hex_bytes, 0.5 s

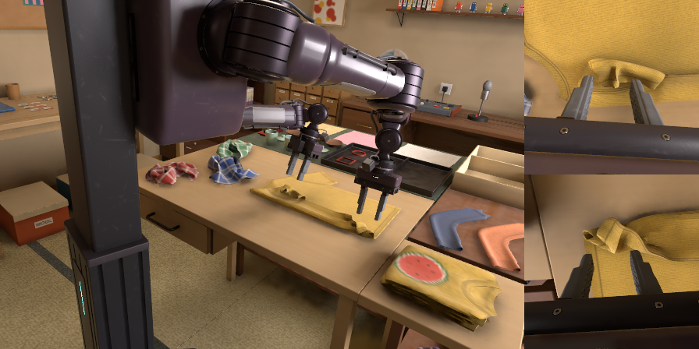R 328 492 927, -12 98 -15, -80 0 60, 42. L 139 484 1153, -27 94 -21, 61 0 -79, 42. Base. Camera 1332, 2 39 92, 100 -6 0

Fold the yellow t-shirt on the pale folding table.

78381169380558680A9EE8367C667A7FAB3F8019DD800800800
